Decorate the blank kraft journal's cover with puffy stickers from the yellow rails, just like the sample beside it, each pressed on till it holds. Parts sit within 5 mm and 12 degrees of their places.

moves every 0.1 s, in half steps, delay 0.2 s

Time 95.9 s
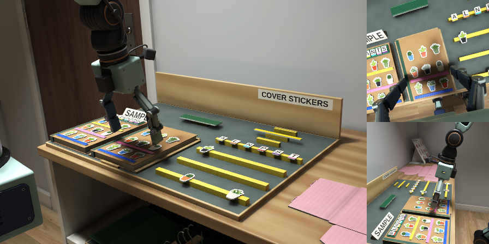C520 R466588471514598516575500433121e426446421

R500500500500500500460
R500500500500500500460
R500500500500500500468
hold
hold
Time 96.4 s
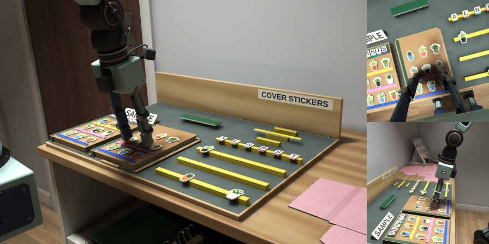C520 R466588471514598516575500433050e426446421

R500502500
R500506500
R500510500
R500512500
R500512500
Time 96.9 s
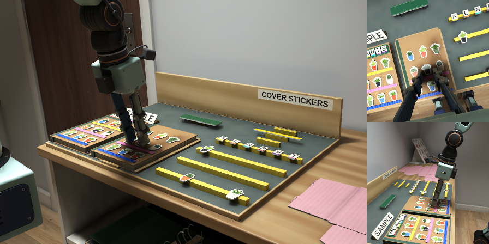C520 R466588471514598516575500433033e427446421

R500510500
hold
R500510500
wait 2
R500504500
R500496500
R500490500
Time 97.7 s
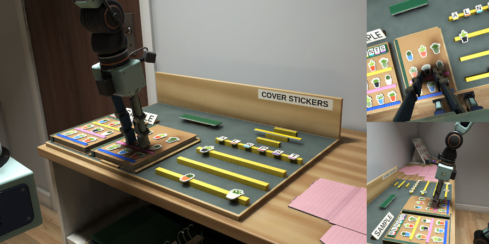C520 R466589471514598516575500433033e427447422

R504484501500500500520
R522484503
R544486506500500500539
R566490508
R583490512500500500540
